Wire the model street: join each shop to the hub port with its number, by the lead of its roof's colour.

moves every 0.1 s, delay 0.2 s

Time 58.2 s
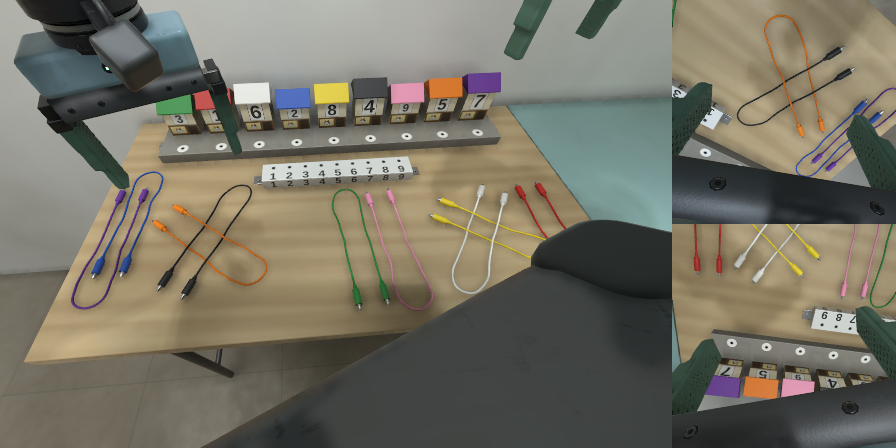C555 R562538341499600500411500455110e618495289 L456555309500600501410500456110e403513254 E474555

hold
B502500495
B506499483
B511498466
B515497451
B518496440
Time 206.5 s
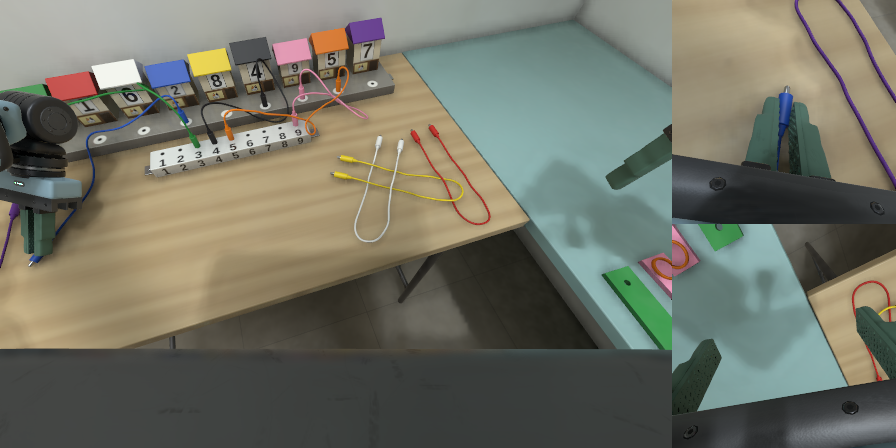C560 R596567304499600509400500492110e642538242 L375608298482564425403500524010e374533273 E500560

L515468513512495498500
L518478517515494497500e494485490
L519489518516494497500e496487492
L519495518516494497500
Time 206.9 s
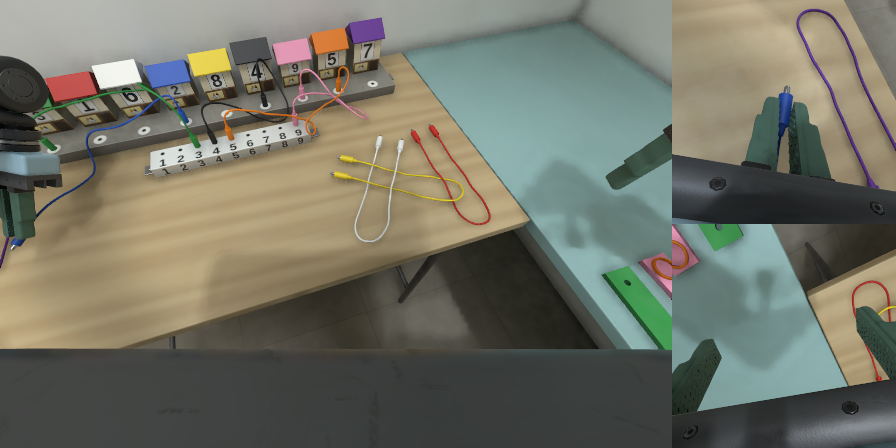C560 R596567304499600509400500492110e642537242 L379594302486574434402499520010e370526268 E500560

L519495519517494497500
L519495520517494498500
L519495520517494498500
L519495519517494498500
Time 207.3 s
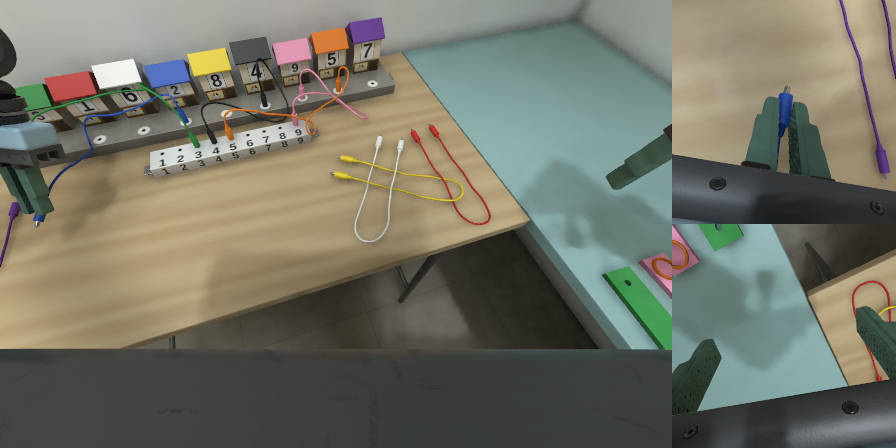C560 R596567304499600509400500492110e642537242 L387591310495588454401500511010e369523264 E500560

L519495519517494499500e493503490
L518496520517494500500
L517497520517494500500
L518497520517494500500
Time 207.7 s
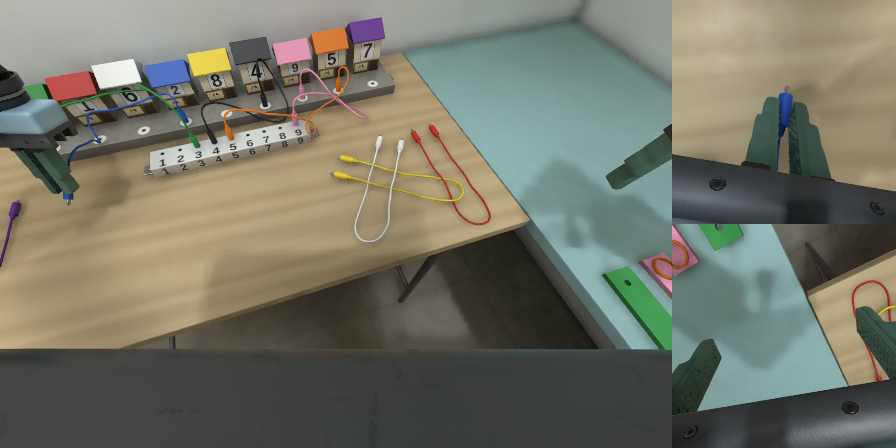C560 R596567304499600509400500492110e642537242 L396589319499597478400500501010e366523261 E500560

L518497520517494501500
L517497520517494501500
L517498520518495502500
L517498519517494502500
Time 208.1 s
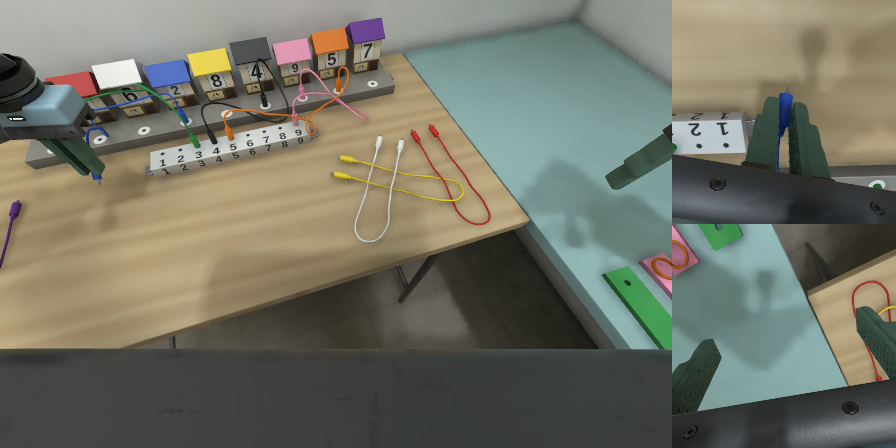C560 R596567304499600509400500492110e642538242 L404587329499600506400500491010e366523260 E500560

L517497519517494502500
L517497519517494503500e504495505
L517497519517495503500
L516496519517495504500
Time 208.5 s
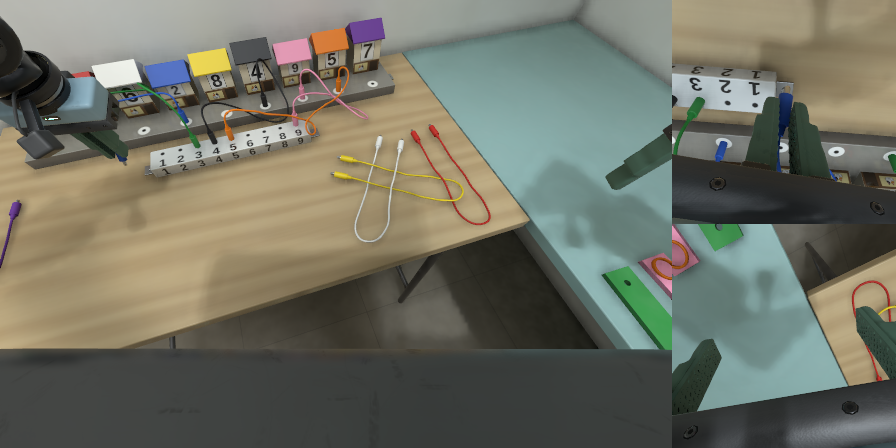C560 R596567304499600509400500492110e642537242 L411586336495596528402500483010e367522261 E500560

L516497519517494504500
L515500521516494504500
L514505521515494504500
L509515518511496503500e514506518
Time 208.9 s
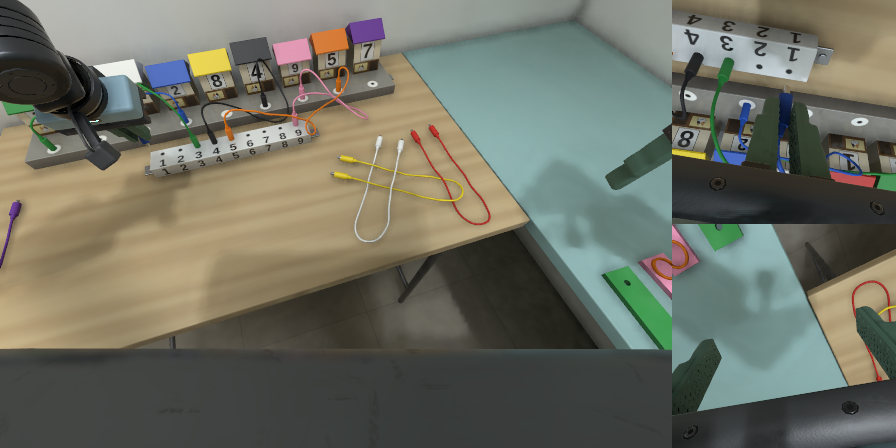C560 R596567304499600509400500492110e642538242 L418585345486585551403500474010e371522267 E500560

L503523514507498502500e509509513
L499516508e505506507
L500505502e500502501
Le500501500
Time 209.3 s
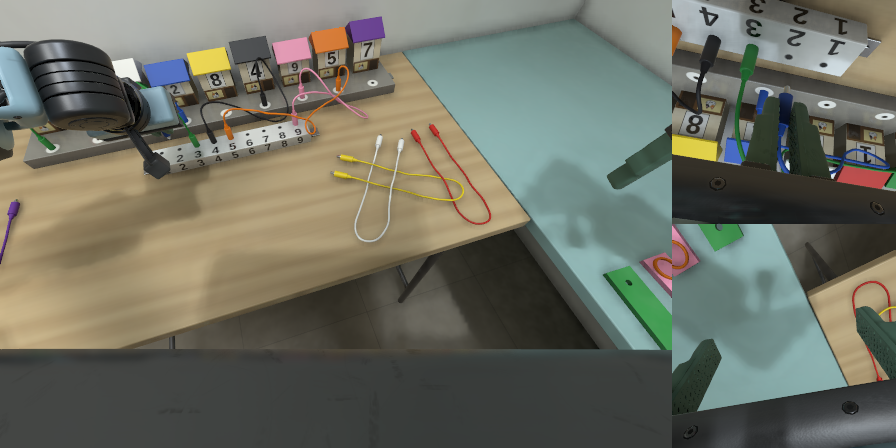C560 R596567304499600509400500492110e642537241 L421592352480576562405500469010e376525273 E500560

hold
hold
hold
hold
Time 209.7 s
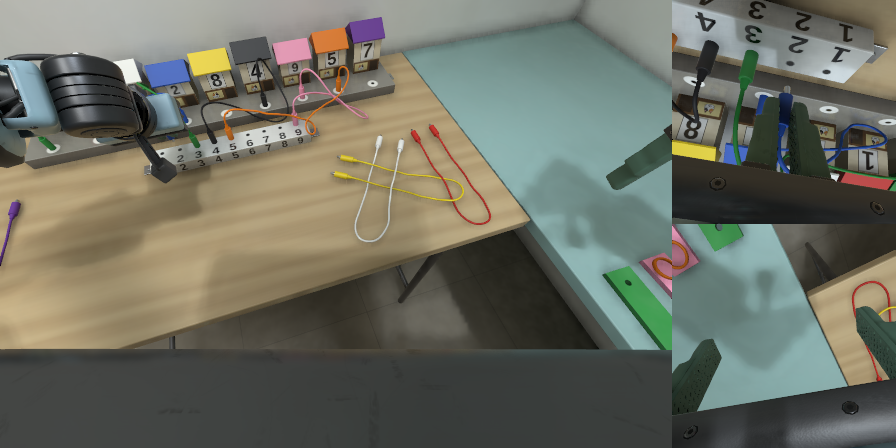C560 R596567304499600509400500492110e642537242 L421592352480576562405500469010e375524273 E500560

hold
L500504501
L500508501
L500511500
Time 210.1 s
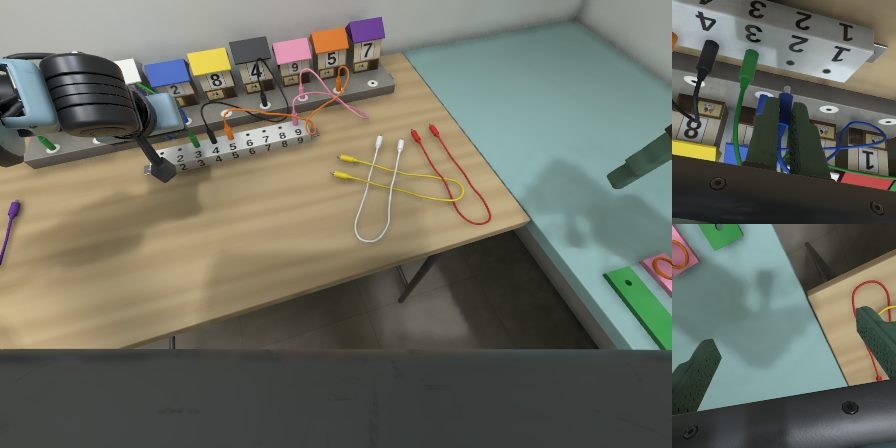C560 R596567304499600509400500492110e642537242 L421592352480576561405500469010e375525273 E500560

L500512500
L500511500
L500508500
L500507500
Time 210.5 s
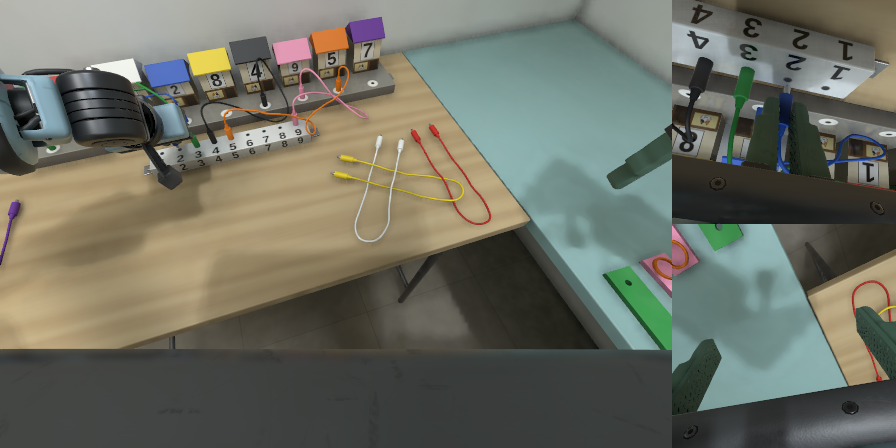C560 R596567304499600509400500492110e642537242 L421597352480576561405500469010e376527274 E500560

L500507500
L499506500
hold
hold
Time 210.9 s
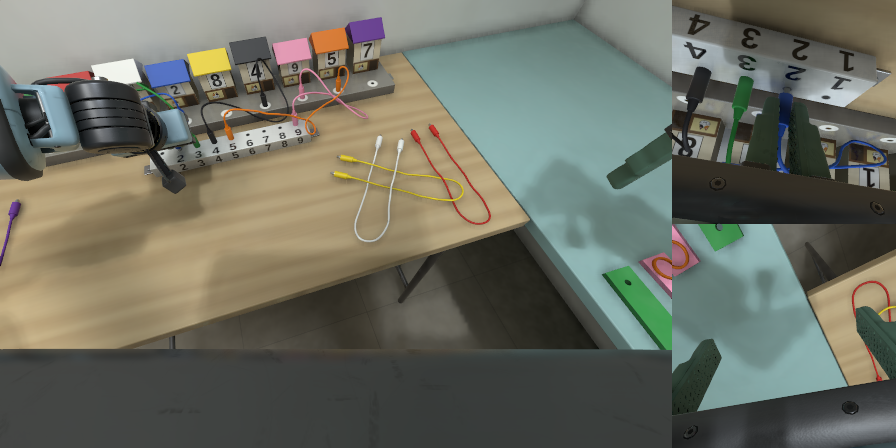C560 R596567304499600509400500492110e642537242 L421598352480576562405500469010e376528275 E500560

L499510500
L499515500
L499519499e502505503
L499522499e502505503
L499519499
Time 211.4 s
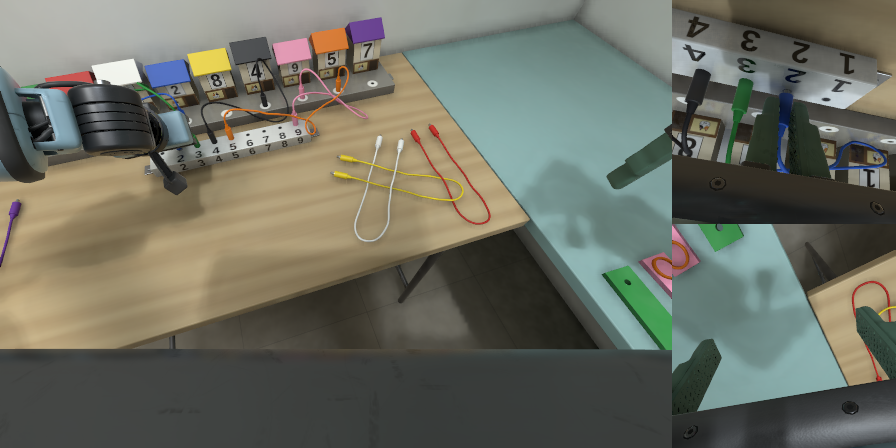C560 R596567304499600509400500492110e642538242 L421600353480575563405500469010e376529276 E500560

L499517499
L499513499
L499508499
L499503499
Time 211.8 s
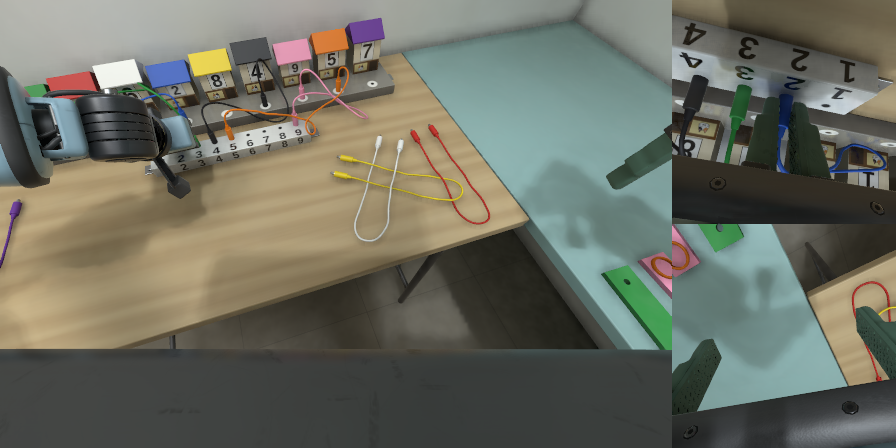C560 R596567304499600509400500492110e642538242 L421600353479574564405500469010e376530276 E500560

L500499499
hold
L500498499
hold
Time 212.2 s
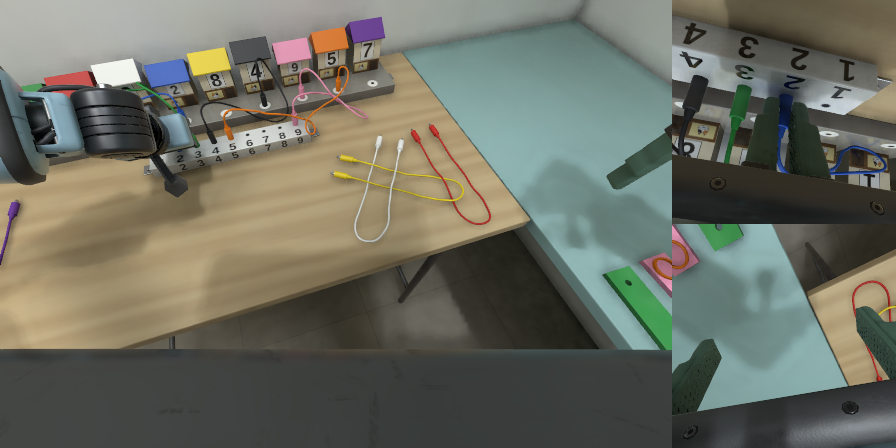C560 R596567304499600509400500492110e642537241 L421600352480576562405500469010e376529275 E500560

hold
L500500500500500500500
hold
hold
hold
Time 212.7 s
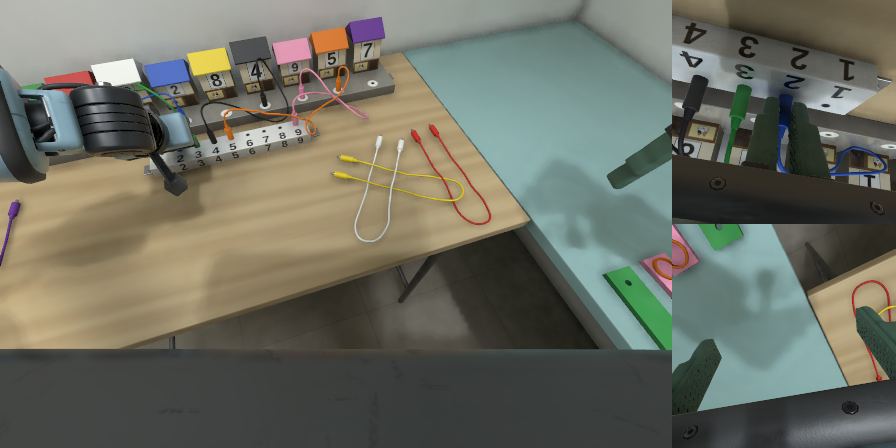C560 R596567304499600509400500492110e642537242 L421600352480576562405500469010e376529275 E500560

L500500499500500500510
hold
hold
hold
hold
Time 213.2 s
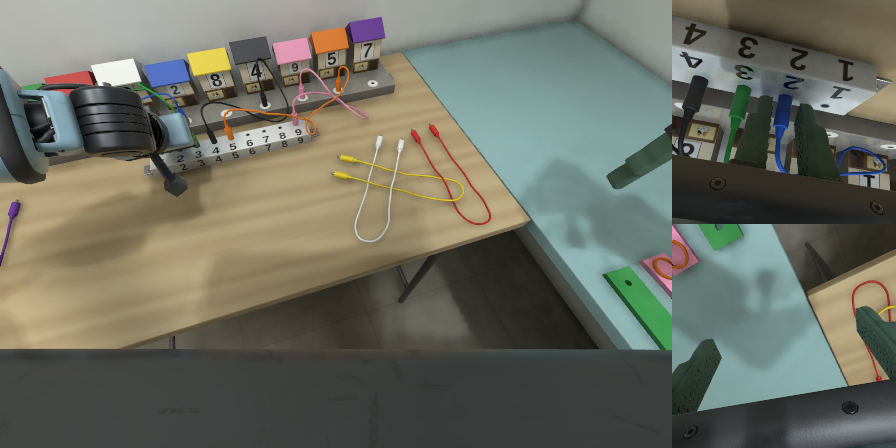C560 R596567304499600509400500492110e642537242 L421600352480576562405500469020e376529275 E500560

hold
L503489489
L507477478
L509466474
L508459475499501500500e492481486
L504458478497504500500e489478481
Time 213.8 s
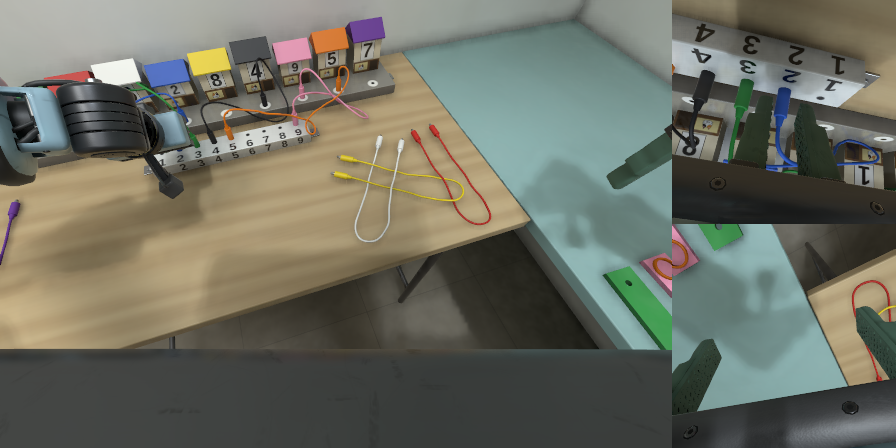C560 R596567304499600509400500492110e642537242 L423594346480576562405500469020e373526271 E500560

L500463481495508499500
L494479485493512498500
L491494489492515498500
L490502492492516499500e484514479
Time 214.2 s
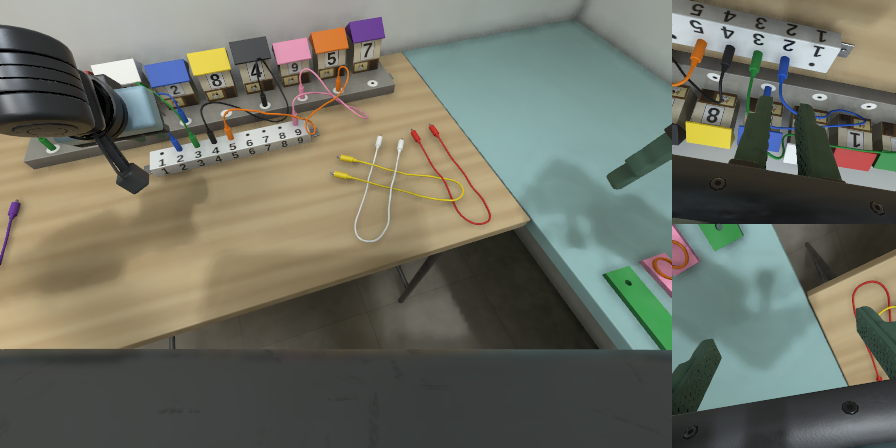C560 R596567304499600509400500492110e642537242 L424577337486579560402500478020e367520261 E500560

L489502492492517499500
L488502491492517500500
L489501491492516500500
L490501491492516501500
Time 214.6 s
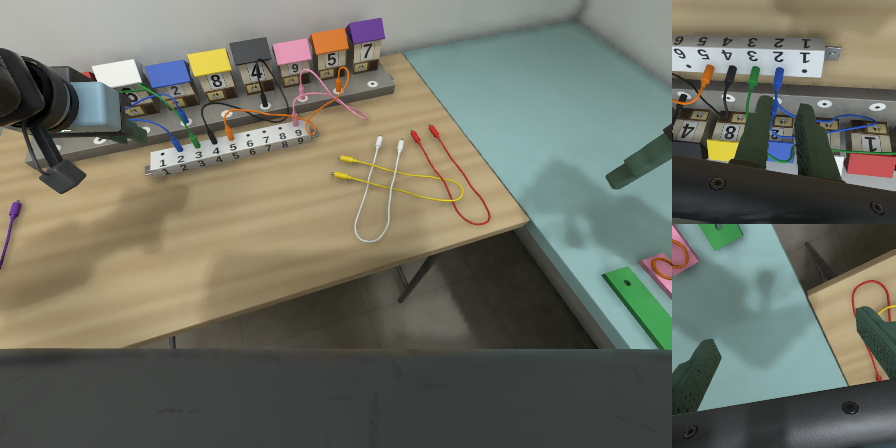C560 R596567304499600509400500492110e642538242 L420578333501586551400500502020e361525253 E500560

L489502492492517501500
L488502491492517502500
L487502490492516503500
L487502490492516503500
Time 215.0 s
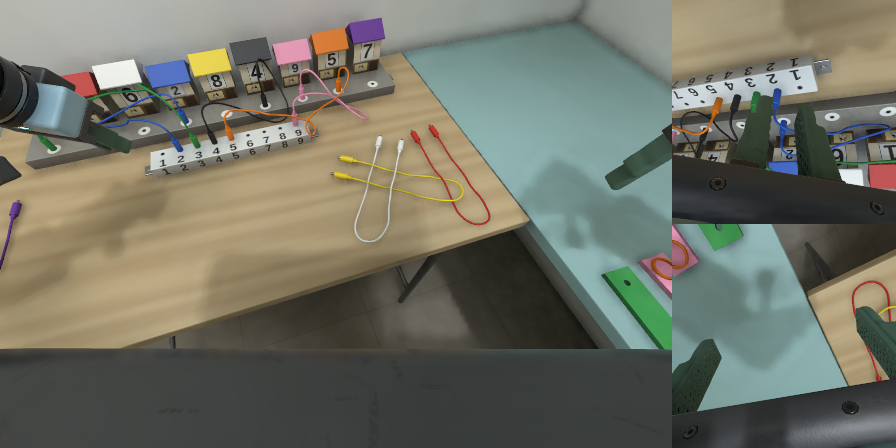C560 R596567304499600509400500492110e642538242 L415578329511592539404501527020e359527248 E500560

L487502491492517503500
L487501491493517504500
L487501491493516505500
L486501491493516505500e501497501
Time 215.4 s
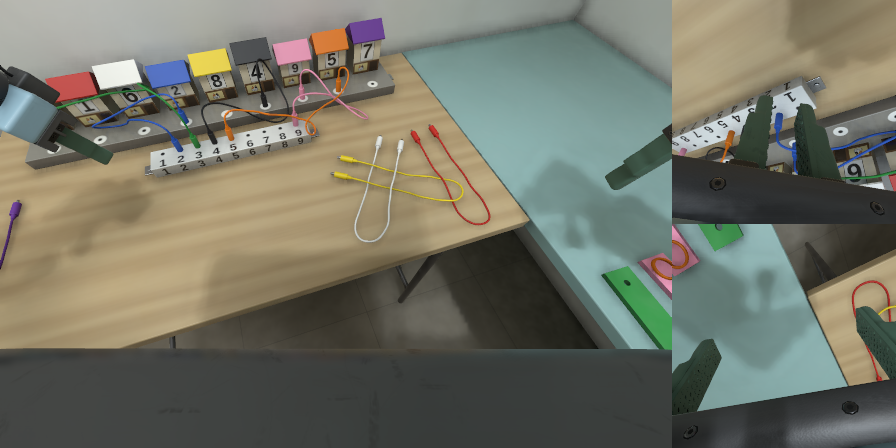C560 R596567304499600509400500492110e642538242 L409579324515596524414501550020e359527247 E500560

L486501491493517505500e501496501
L486501491494517505500e501497501
L486501491495516506500
L486501491495516507500
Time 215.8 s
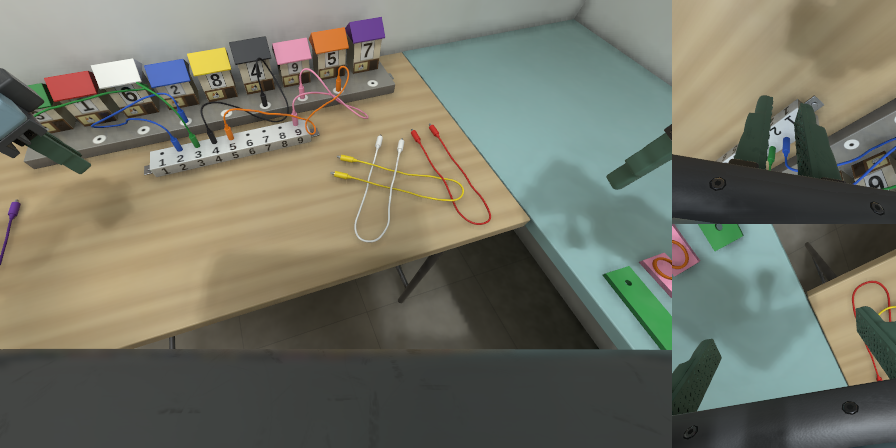C560 R596566304499600509400500492110e642537242 L403579320512599511429501570020e359526247 E500560

L485501492495516507500
L485501492495516507500e500505502
L485501492496517507500e499506500
L485501492496517507500e499501498
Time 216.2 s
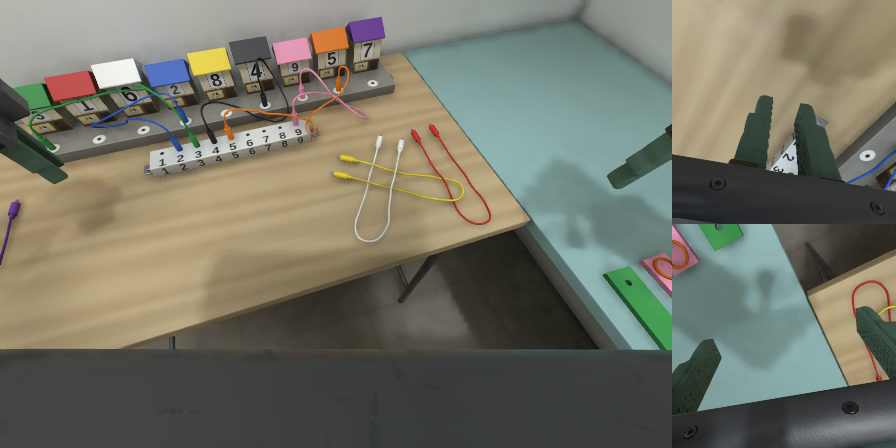C560 R596566304499600509400500492110e642537242 L397579317503600502448500585020e359526248 E500560

L485500492497516508500
L485500492498516508500
L485501493498516508500
L484501493498516508500
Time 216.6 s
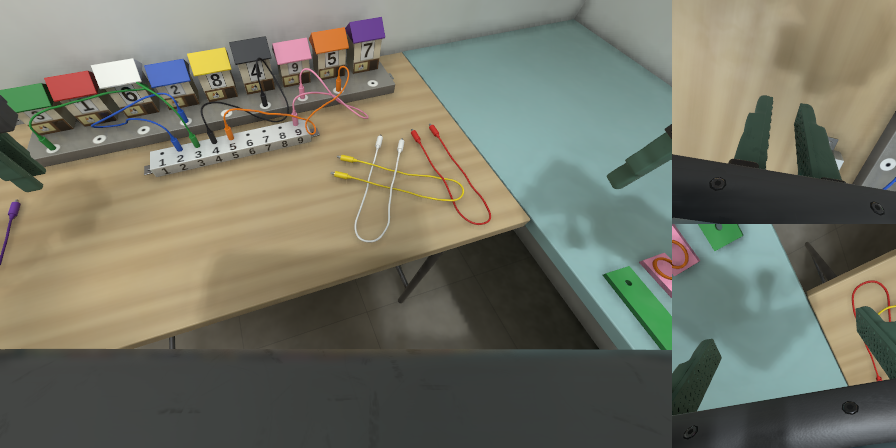C560 R596567304499600509400500492110e642537242 L390580313492600497471500596020e358527246 E500560

L485502493499517508500
L485502494499517508500
L485502494500516508500
L485502494500516508500
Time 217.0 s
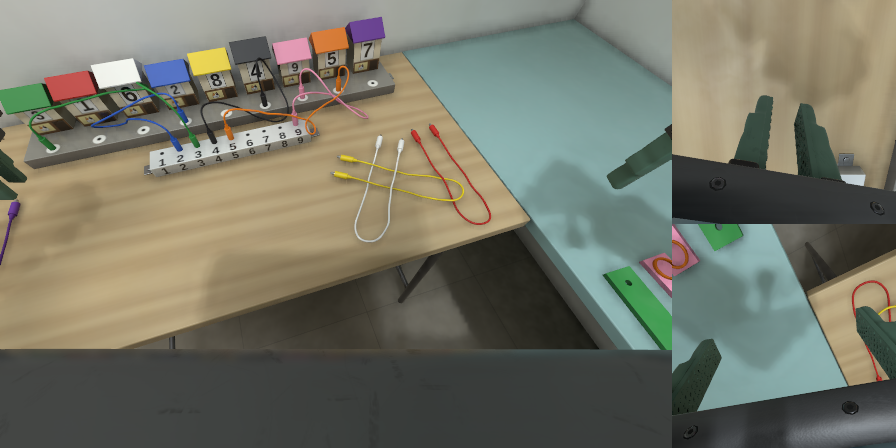C560 R596567304499600509400500492110e642537242 L383580310479598499496500600020e357528243 E500560

L485502494501516508500
L485502495502516508500
L485502495502516508500
L486502495502517507500
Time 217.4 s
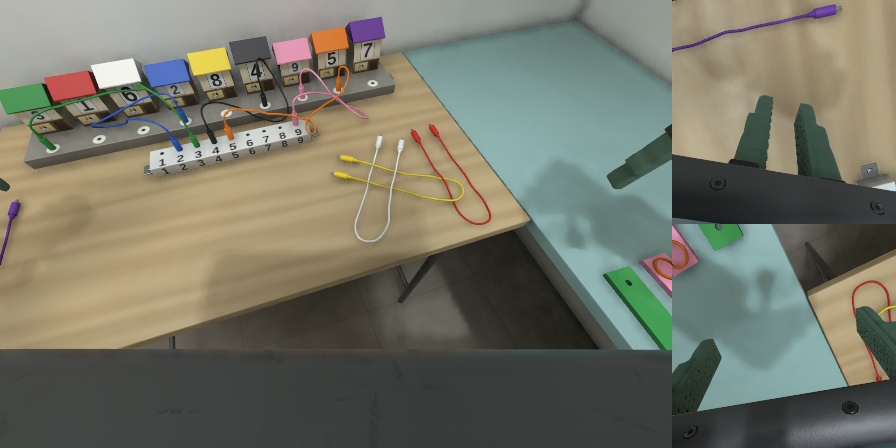C560 R596567304499600509400500492110e642537242 L376581307466594508523500597020e355531237 E500560

L486502495503517507500
L486502495504516507500
L486502495504516507500
L486502496504516507500
